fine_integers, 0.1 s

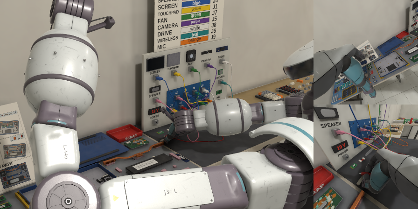R 943 -205 5, 56 13 -82, 29 -96 4, 0, tips 24 44 133, 27 71 135, 9 55 79. L 609 461 482, 0 0 -100, -100 0 0, 119, tips 21 14 152, 30 -130 154, 6 -130 154. Base. Camera -397 959 887, 72 -58 -38, -63 -78 1
94253,-20524,492,-29121,-4445,-9360,0,2423,4405,13313,2723,7077,13484,890,5533,7931,60869,46067,48224,-22217,22211,-3,11900,2148,1371,15188,2991,-12967,15357,581,-13018,15447,0,0,0

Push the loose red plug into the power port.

94213,-20415,794,-29116,-4444,-9357,0,2483,4967,13048,2821,6537,13219,891,5535,7919,60888,46069,48218,-22211,22209,-1,11900,2148,1371,15188,2991,-12967,15357,581,-13018,15447,-8,-5,-2
